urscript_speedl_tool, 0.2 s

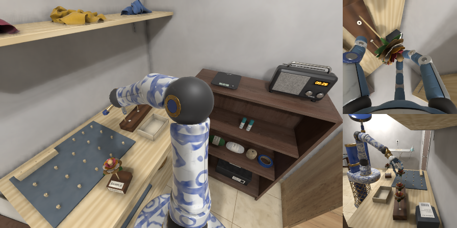R -276 416 623, -35 53 77, -25 -85 46, 60, tips 0 -82 146, 14 7 149, -14 7 148. Base. Camera 1504, 0 65 76, 100 0 0

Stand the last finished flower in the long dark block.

speedl(in_tool([-0.047, 0.009, 0.053, 0.03, -0.08, -0.13]), a=5)
rq_move(173)
set_thumb([0.000, 0.000, 0.000])
set_index([0.000, 0.000, 0.000])
set_middle([0.000, 0.000, 0.000])
set_base([0.000, 0.000, 0.00])
